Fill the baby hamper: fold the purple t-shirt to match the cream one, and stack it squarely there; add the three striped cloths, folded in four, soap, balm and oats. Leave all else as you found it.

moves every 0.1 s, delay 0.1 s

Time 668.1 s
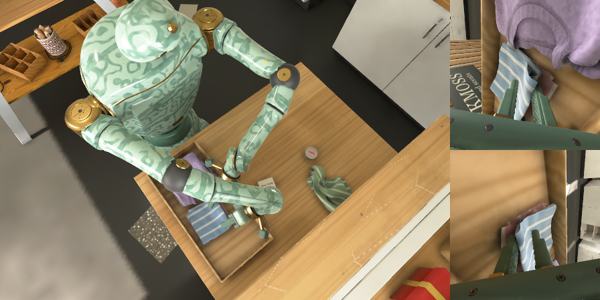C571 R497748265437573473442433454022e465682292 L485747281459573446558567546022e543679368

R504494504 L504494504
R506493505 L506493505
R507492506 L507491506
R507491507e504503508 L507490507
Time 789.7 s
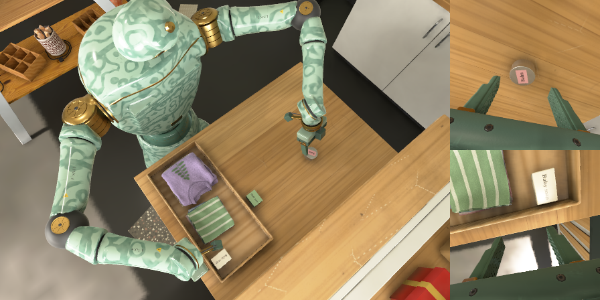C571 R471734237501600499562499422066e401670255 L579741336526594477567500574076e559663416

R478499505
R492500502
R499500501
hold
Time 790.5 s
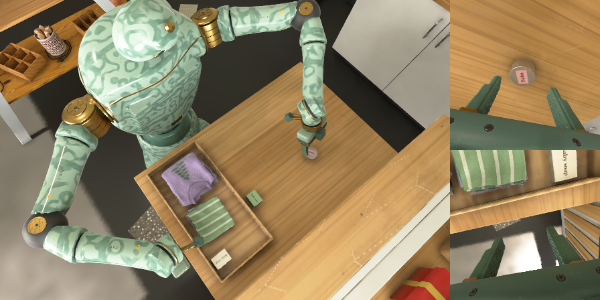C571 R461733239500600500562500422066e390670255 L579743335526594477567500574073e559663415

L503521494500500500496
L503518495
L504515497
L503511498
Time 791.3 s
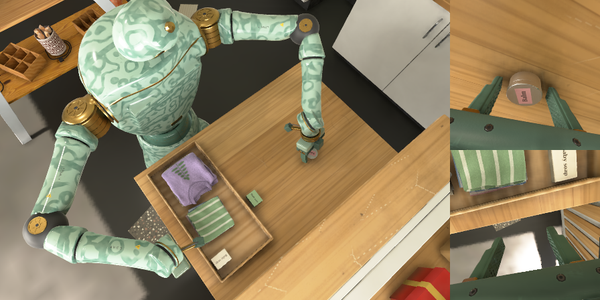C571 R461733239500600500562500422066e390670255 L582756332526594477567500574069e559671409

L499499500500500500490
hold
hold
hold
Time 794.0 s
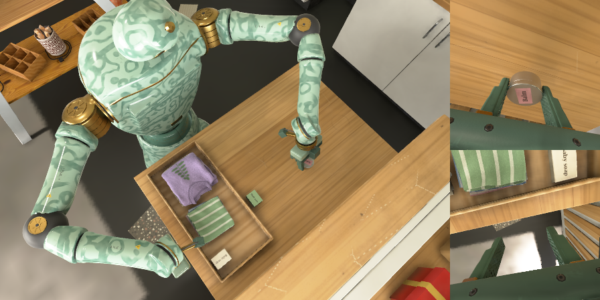C571 R461733239500600500562500422066e390670255 L571739317524594475572500570049e556663400

L499499501
B500496500
B498485500
B497474500
B497470500
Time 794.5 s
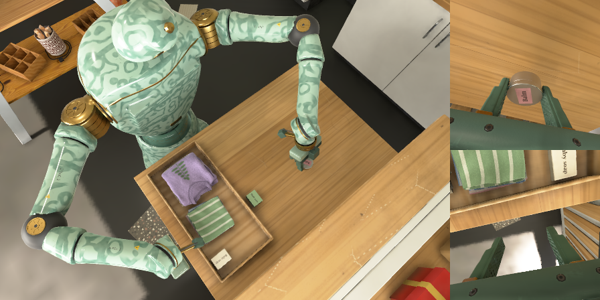C571 R460733238500600500562500422066e388670253 L570740316523594475572501570049e554663398

B497475500
B498487500
hold
hold
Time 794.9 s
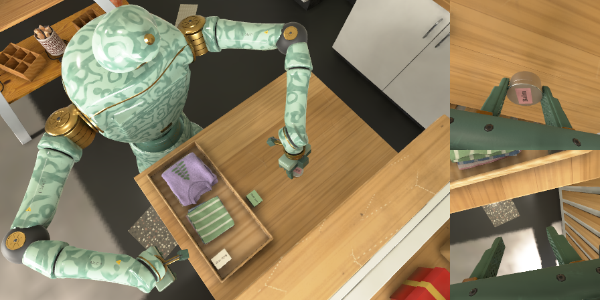C571 R451734231500600500562500422066e381670247 L561739309524594476571500570049e547663392

hold
hold
hold
hold
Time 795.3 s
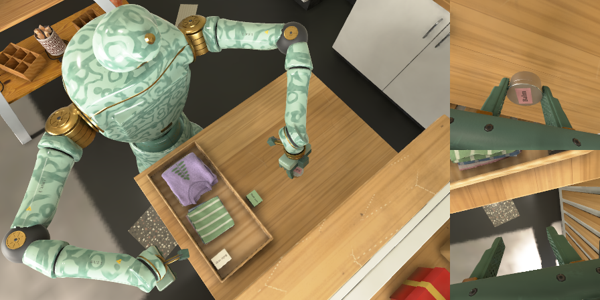C571 R451733231500600500562500422066e380670247 L561739309524594475572500570049e547663392

hold
hold
L494499493500501500500
L489499486500503500500
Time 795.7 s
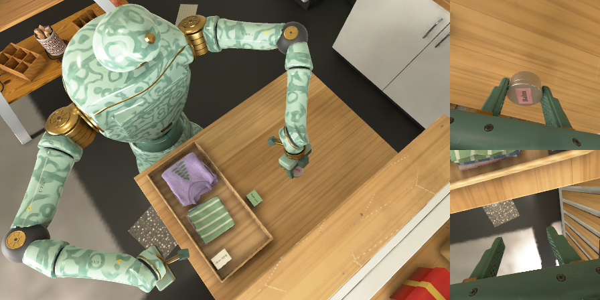C571 R451733231500600500562500422066e380670247 L561739309524594475572500570049e547663392

L485499480500504500500
L482498476500504500500
L479498472500504499500
L477498470499504499500
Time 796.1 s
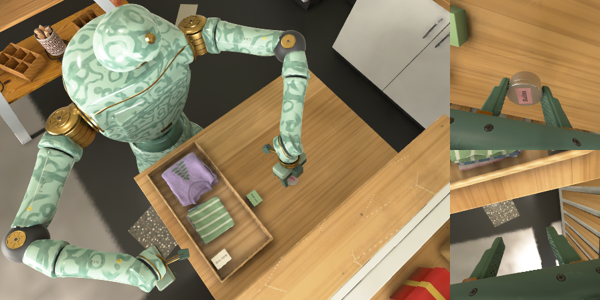C571 R451733231500600500562500422066e381670247 L554739300522594475575500566049e544663384

L476498468499503500500
L476498467500503500500
L474498466500504500500
L474498466499504500500
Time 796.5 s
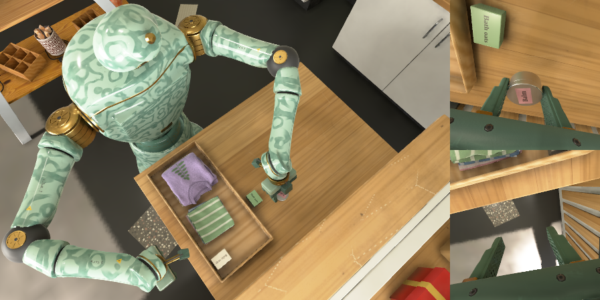C571 R451733231500600500562500422066e381670247 L544739286521594474579500562049e539664372

L474498468499504500500
L474499470500504499500
L474499470499503499500
L472501469499503500500
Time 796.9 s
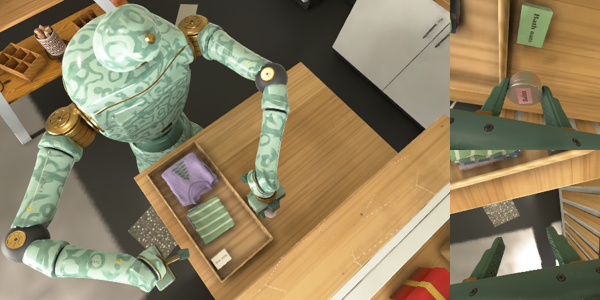C571 R451733231500600500562500422066e381670247 L533739272520594473582499557049e530667359

L471504468499503500500
L470505468500503499500
L470506469500503499500
L472506471499503499500
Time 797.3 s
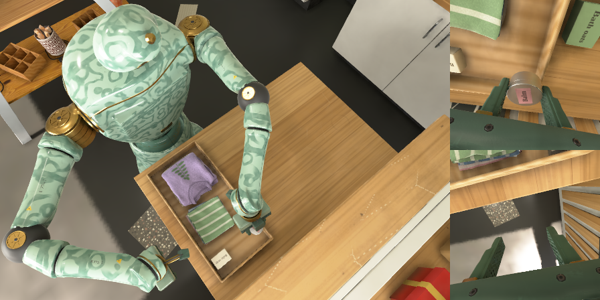C571 R451733231500600500562500422066e381670247 L520741259518594472584500554049e517672347

L478505477499503499500
L484503483499503500500
L491501490
hold
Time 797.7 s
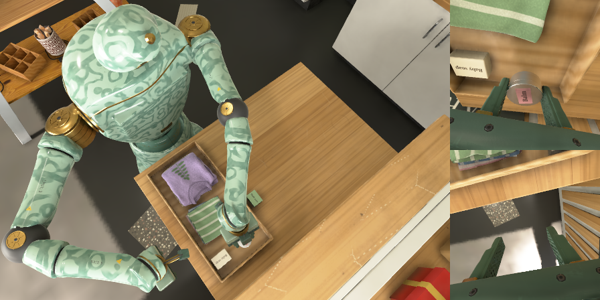C571 R451733231500600500562500422066e381670247 L511743250517594471586500550049e503679338

hold
hold
hold
L500500501
L499502500
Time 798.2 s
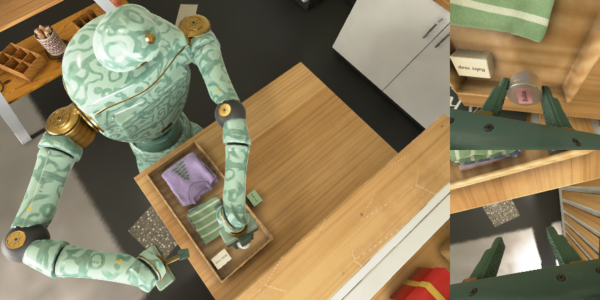C571 R451733231500600500562500422066e381670247 L511743249517594470586500550049e501680337

L499504500
L499504499
L500504499
L499505500
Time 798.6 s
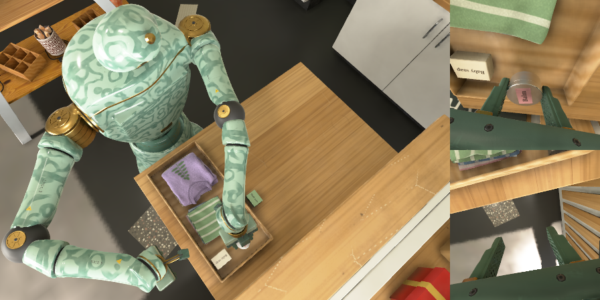C571 R451733231500600500562500422066e381670247 L511745249517594470587500550049e500681337

L499505500500500499500
L499505499
L499505499
L500505500
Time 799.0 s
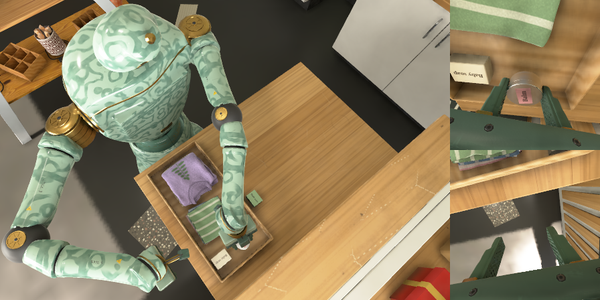C571 R451733231500600500562500422066e381670247 L511748249518594471586500550049e498683336

L500505500
L500504500
L499504500
L500505501
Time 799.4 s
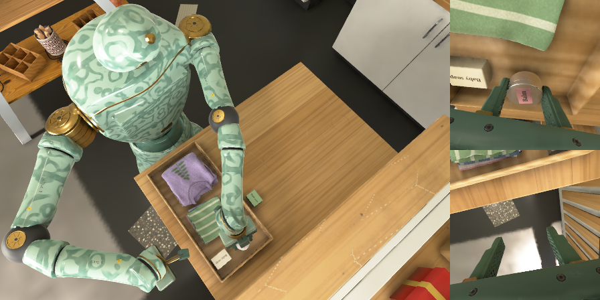C571 R451733231500600500562500422066e381670247 L511750248518594471586500550049e496685336

L500505501
L500505500
L499505500
L499505500
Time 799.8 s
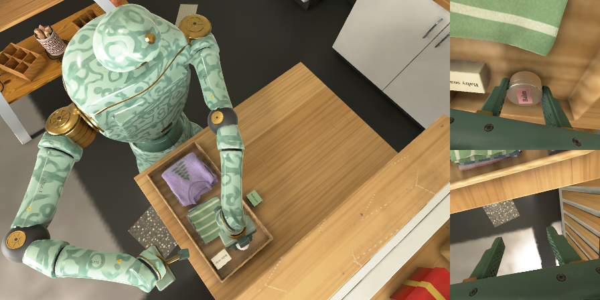C571 R451733231500600500562500422066e381670247 L511753248518594471586500550049e494688336

L499504500
L499504500e499508502
L500503501e502509502
L501503501e501508502
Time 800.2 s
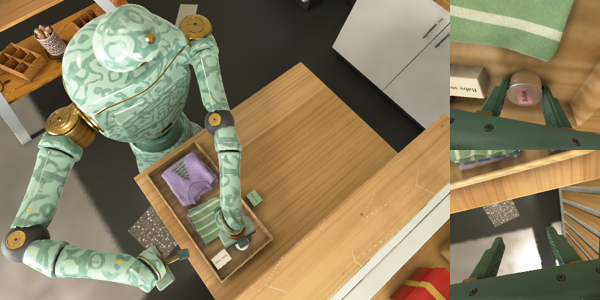C571 R451733231500600500562500422066e381670247 L510755248517594471587500550049e493690335

L500499501e500498500
Le500495499
hold
hold
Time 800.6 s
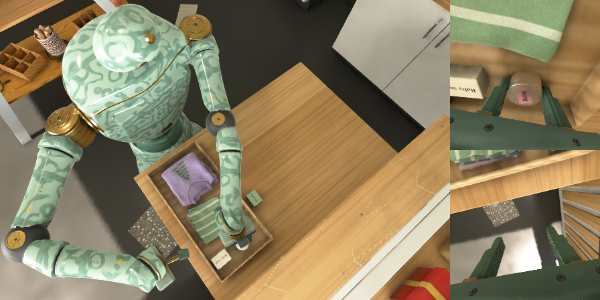C571 R451733231500600500562500422066e381670247 L511755248518594471586499551049e494690336

hold
hold
L500499500500500500510
L500499500500500500512
hold
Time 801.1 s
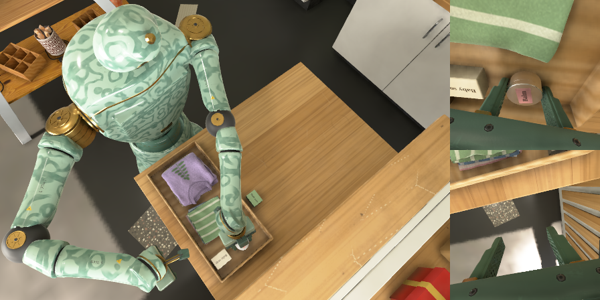C571 R451733231500600500562500422066e381670247 L511755248518594471586500550059e493690335

hold
L500494501
L499488502
L499481504
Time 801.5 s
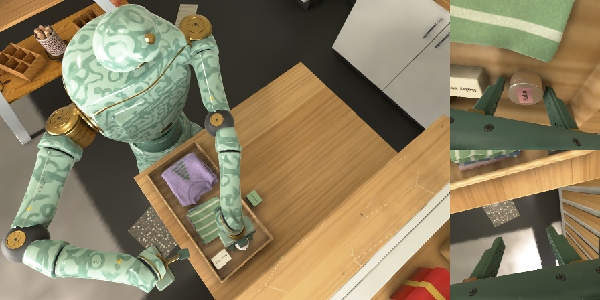C571 R451733231500600500562500422066e381670247 L510754248517594471586500550061e494690336

L498476506
L497474507
L497475508500500501505
L498479511500499501500
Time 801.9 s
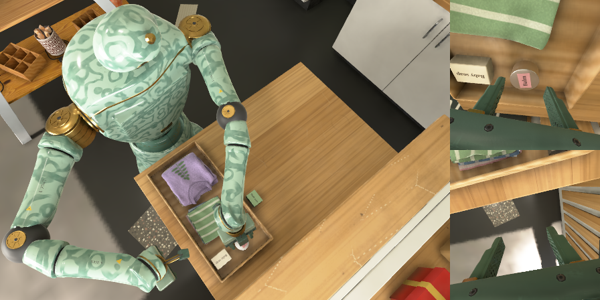C571 R451733231500600500562500422066e381670247 L510745250518594470586499550061e503682338

L501483515500497501504
L506485523500496501500
L510486529500496500503
L513487535500497500500
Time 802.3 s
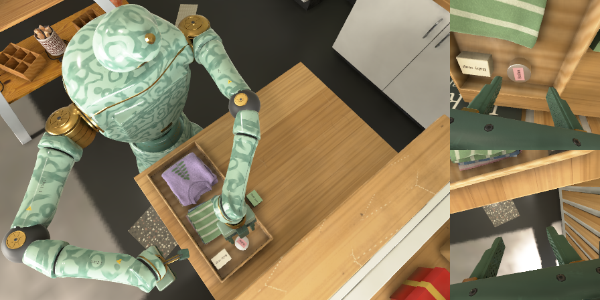C571 R451733231500600500562500422066e381670247 L510737256518594471585500553070e513674344

L514488539501497501504
L516488541501496501500
L516489542501496501503
L515490542501496500500e527491534
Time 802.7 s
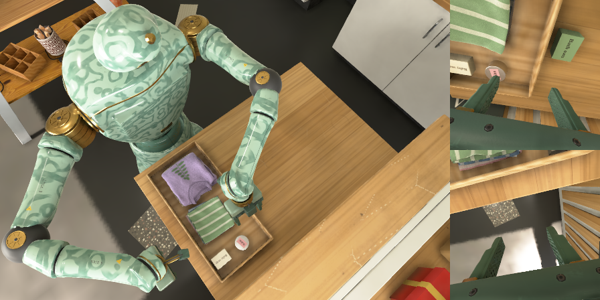C571 R451733231500600500562500422066e381670247 L516732272520594471582500558077e527666356

L514492541501496500504e524493534
L513493540501496501500e520491533
L512493541501496502504e518490535
L512493543502496502500e517492537
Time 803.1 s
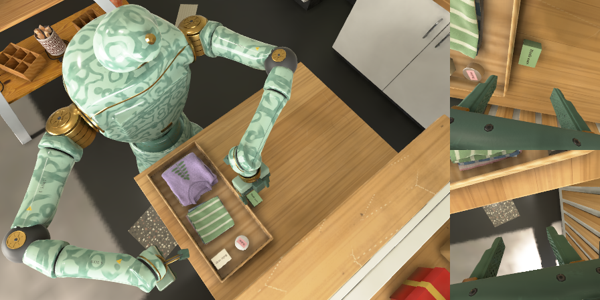C571 R451733231500600500562500422066e380670247 L523728289521594472578500562084e538662371

L512494546502496501504
L512495548502496501500
L512494549502496501503
L512495549502497502500
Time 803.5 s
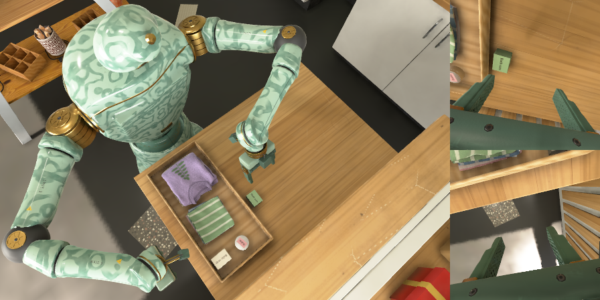C571 R451733231500600500562500422066e381670247 L528725308521594475575501566092e545659388

L511495548502497502504
L511496548502496501500
L511496547502496501504
L510496544502496501500
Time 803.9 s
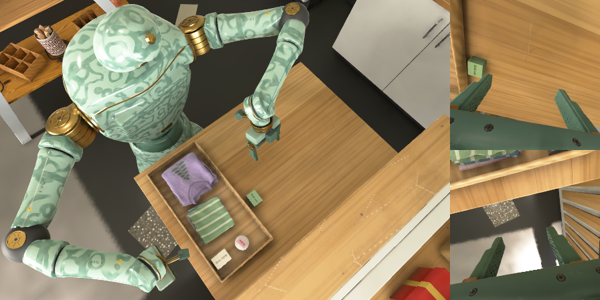C571 R451733231500600500562500422066e380670247 L533723329521595478572501570099e548658408

L509496541502496501504
L508497536502496501500
L507497532502497502503
L506498526502497502500
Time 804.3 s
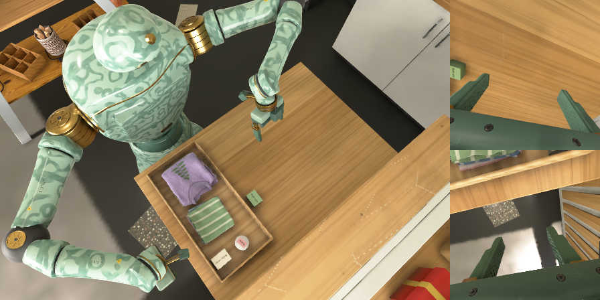C571 R451733231500600500562500422066e380670247 L537721346521596480568501574107e547660426

L505498520502496501500
L503499511
L501499504
L500500501
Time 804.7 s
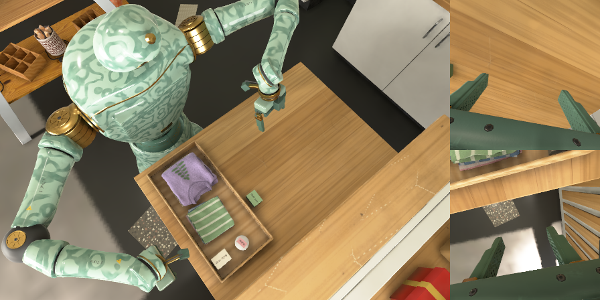C571 R451733231500600500562500422066e380670247 L539721355520596483564500577110e545662435

hold
hold
hold
R507499506501500499500
R515499512502500498500
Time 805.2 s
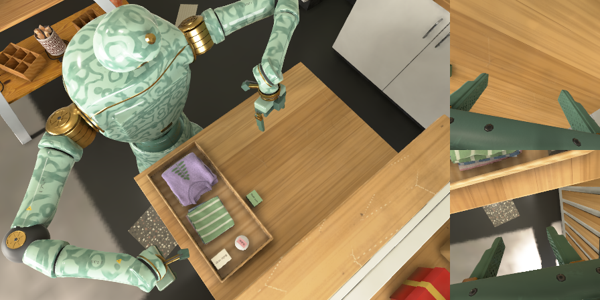C571 R451733232500600500562500421066e380670247 L539721355520597483564500577110e545662435

R521499517502500498500
R524499519502500497500
R528499522502500497500
R531499524502500497503
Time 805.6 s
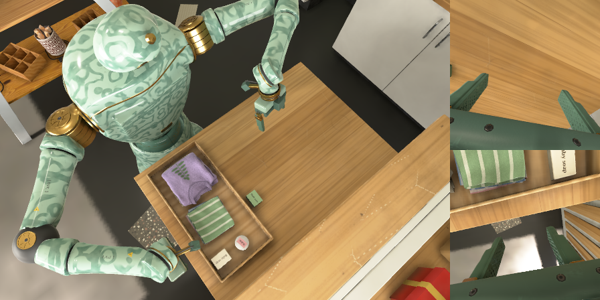C571 R461733239504600503562500422066e386671247 L539721355520597483564500577110e545662435

R533499526
R534498526502500497500
R534498527502500497500
R534499527502500497500
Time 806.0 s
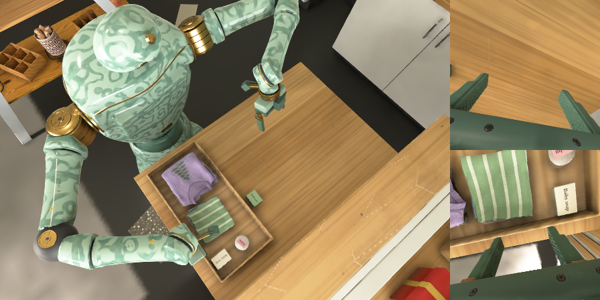C571 R476733250507600506562500421069e397672248 L539721355520597483564500577110e545662435

R534499526502500497500
R533499525502500497500
R533501525502500497500
R534503526502500497503
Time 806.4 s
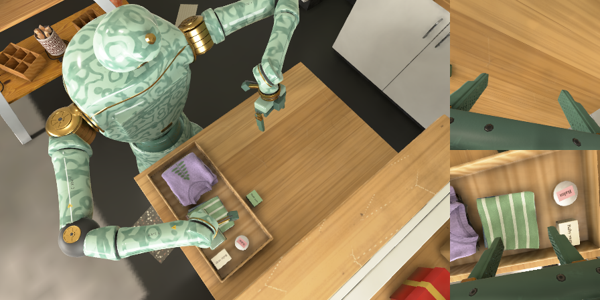C571 R490733261511599509562500421069e410673251 L539721355520597483564500577110e545662435

R536505528502500497500
R536507529502500497500
R536509529502500497500
R537510527502500496500
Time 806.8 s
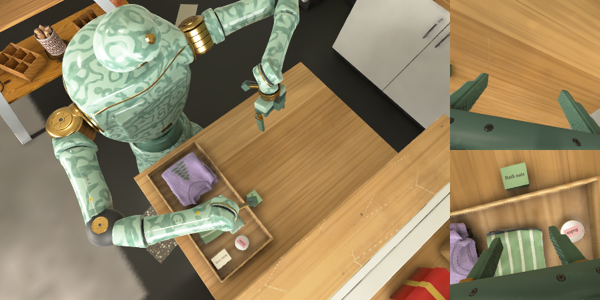C571 R506736273514598512562501421072e424676256 L539721355520597483564500577110e545662435

R534510526502500496500
R530509523501500497500
R524507519501500497500
R519505514502500497500
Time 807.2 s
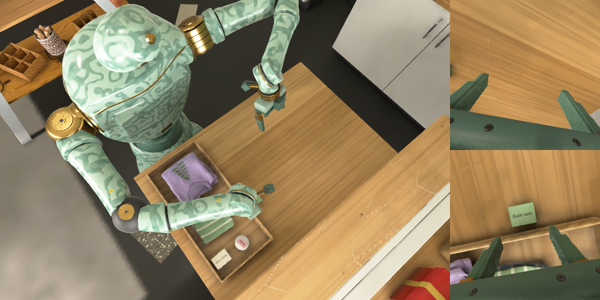C571 R519740284518597515562501421072e437681265 L539721355520597483564500577110e545662435

R510503507501500497500
R503501502
hold
hold
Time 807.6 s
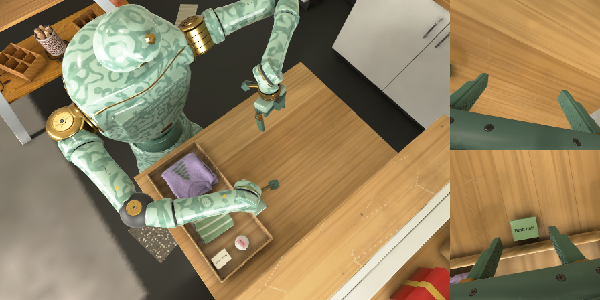C571 R523741286521597516562500422072e440683268 L539721355520597483564500577110e545662435

R501508502
R502517503
R502523504
R502524504500501500500
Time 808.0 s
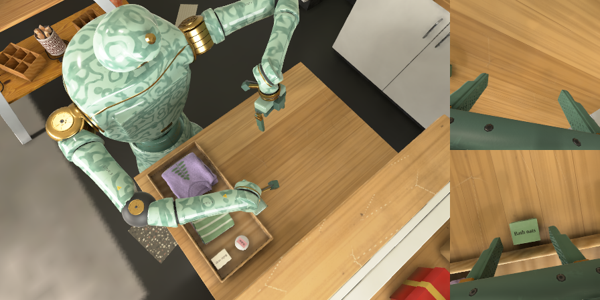C571 R524746287521597516562500422072e441685269 L539721355520597483564500577110e545662435

R502521503
R501517502500500500497
R501513501
R501509501
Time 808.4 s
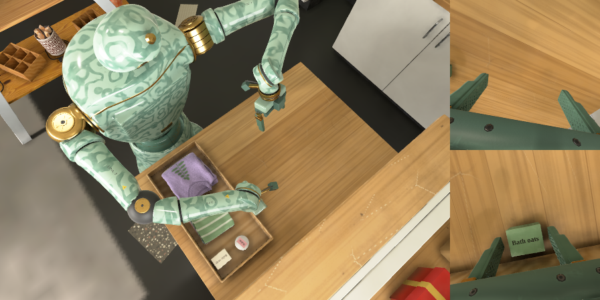C571 R525755288520597516561500421069e442691271 L539721355520597483564500577110e545662435

R500504501
hold
hold
R500499500500500500492
hold
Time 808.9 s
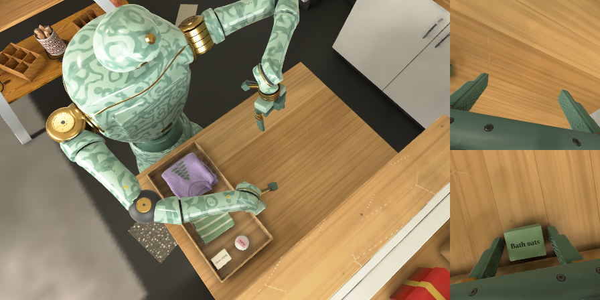C571 R525757289520597516561500421069e442691272 L539721355520597483564500577110e545662435

hold
hold
R499500501500500500491
hold
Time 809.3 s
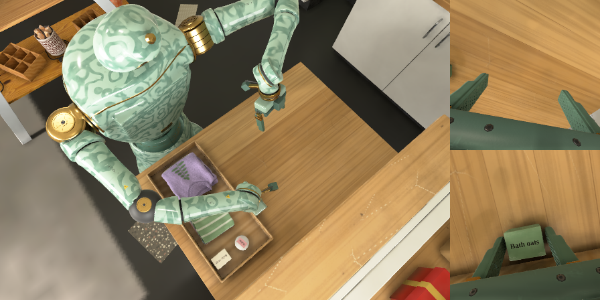C571 R525757289520597516561500421052e443691272 L539721355520597483564500577110e545662435

hold
R500499500500500500492
hold
hold
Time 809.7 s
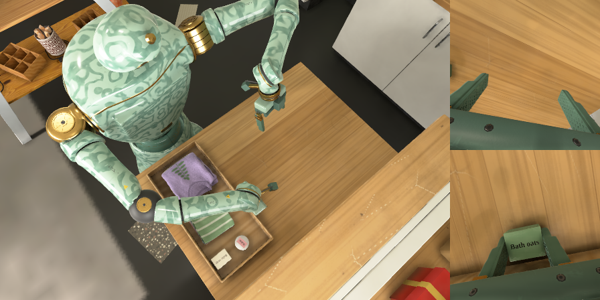C571 R525757289520597516561500421049e442691272 L539721355520597483564500577110e545662435

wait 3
R499487500
R499475500
R500469499
R500471498
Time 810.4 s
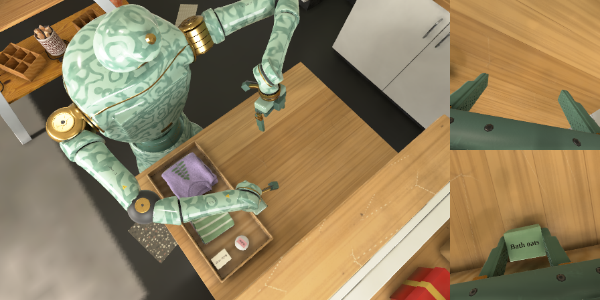C571 R525752289520597516561500421049e442688271 L539721355520597483564500577110e545662435

R499477489
R498483478
R497489468
R496493464
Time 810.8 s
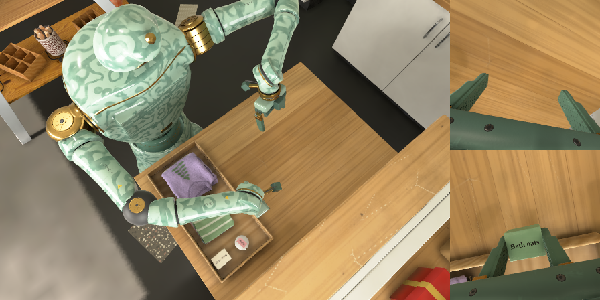C571 R525742284520597516561500421049e441683269 L539721355520597483564500577110e545662435

R497498466
R497502469
R498506472
R498507474
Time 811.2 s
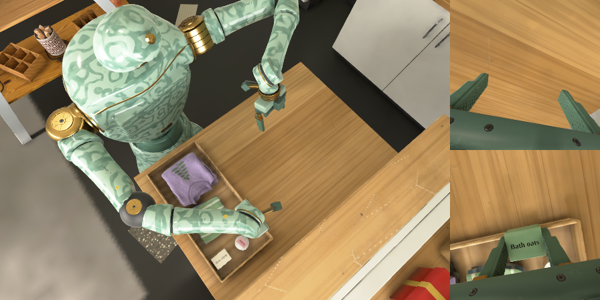C571 R524741269520597517562501421049e440682268 L539721355520597483564500577110e545662435

R498507479
R499505484
R499503491
hold
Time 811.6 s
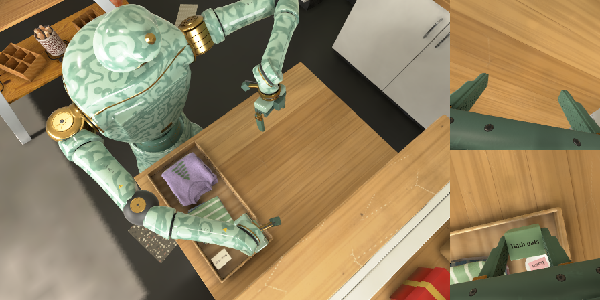C571 R523744260520597517562501421049e442684270 L539721355520597483564500577110e545662435

hold
hold
R500500500
R501502500
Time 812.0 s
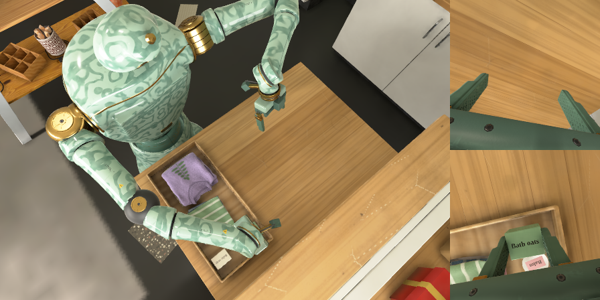C571 R523744259520597516561500421049e442684270 L539721355520597483564500577110e545662435

R501505500
R501505500
R501505500499499499500
R501505500
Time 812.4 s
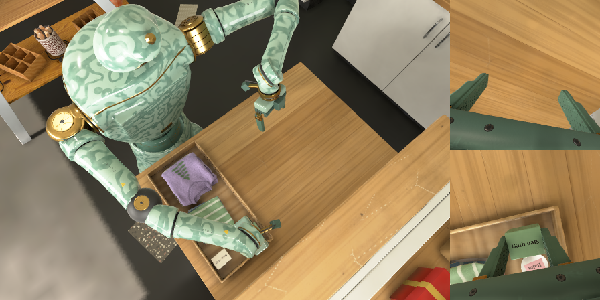C571 R523747259520597516562500421049e443685272 L539721355520597483564500577110e545662435

R500505500
R500505501
R500505500
R500505500
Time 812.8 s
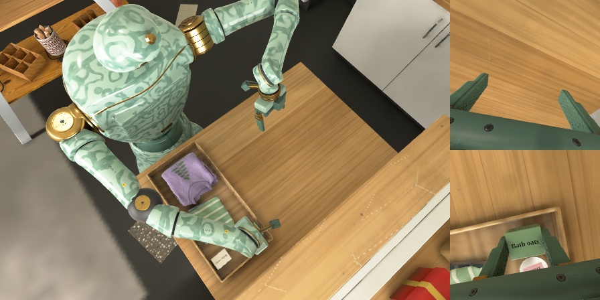C571 R524749259521597516562499422049e443686272 L539721355520597483564500577110e545662435

R500505500
R500505500
R500504500
R500504501
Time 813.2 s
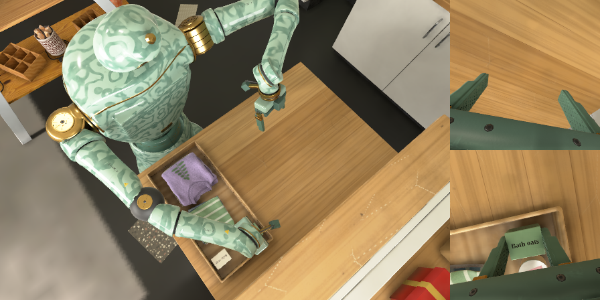C571 R524752259521597516562499422049e444688273 L539721355520597483564500577110e545662435

R500505501
R500505500
R499505500
R499504500
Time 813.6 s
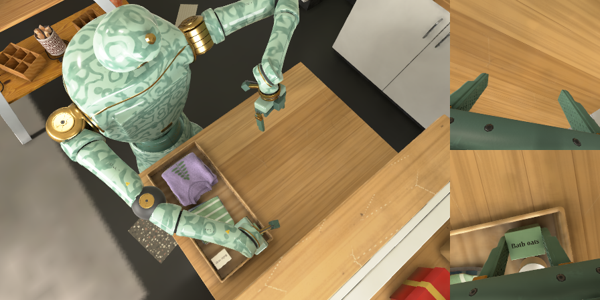C571 R524754259521597516562499422049e445689274 L539721355520597483564500577110e545662435

R499499500
hold
hold
hold
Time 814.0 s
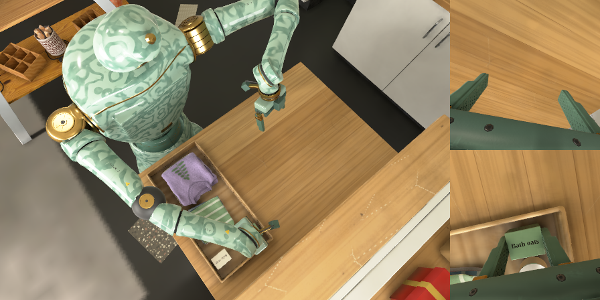C571 R524754259521597516562499422049e445689274 L539721355520597483564500577110e545662435

hold
hold
R500499500501501500510
R500499500501501500513
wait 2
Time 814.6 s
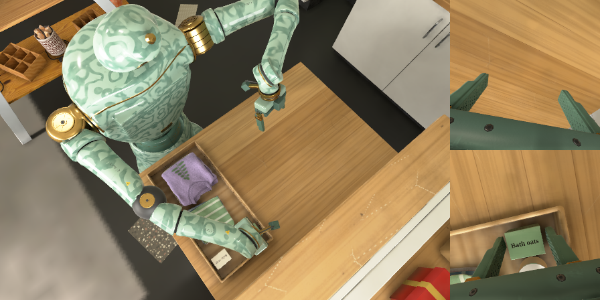C571 R524754259521596516562500421062e445690274 L539721355520597483564500577110e545662435

R499495501
R499489501
R498482500
R498478500500500500503
